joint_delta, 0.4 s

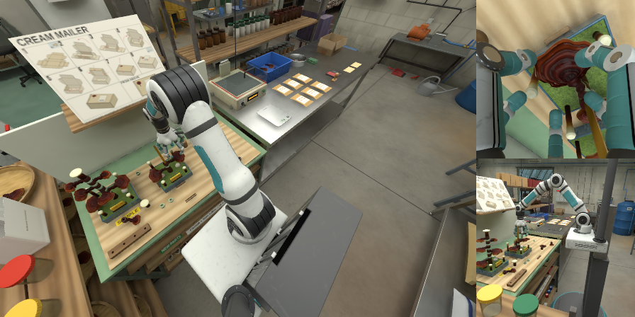R joints 4 34 96 0 50 -94, 620 -41 173, -1 1 -100, 2 100 1, 74, tips 0 -46 146, 44 -14 147, 26 36 147, -26 36 147, -43 -14 147. Torso joints 720. Base. Camera -9 133 856, 39 -44 -81, -74 -67 0

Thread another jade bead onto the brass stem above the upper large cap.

R482589333499566464480t500510499i487504498m492490498r508489498l513504498 B500500500
